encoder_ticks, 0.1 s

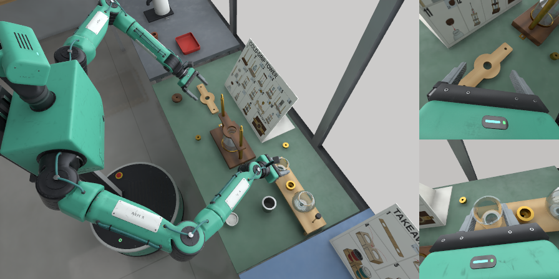R joints 68 32 -94 73 24 -30 -114, 822 -169 95, 78 22 -59, 26 -96 -1, 57. L joints 68 74 -109 106 58 -6 -168, 547 359 59, 57 -46 -68, -63 -78 0, 104. Torso joints 641. Base. Camera 514 -610 1215, 2 50 -87, 98 -18 -8
2824,2409,981,2880,2324,1706,751,57,2823,2889,802,3257,2705,1976,140,104,641,0,0,2048

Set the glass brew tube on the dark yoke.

2840,2418,977,2900,2340,1694,745,47,2822,2889,803,3258,2705,1976,140,104,641,0,0,2048
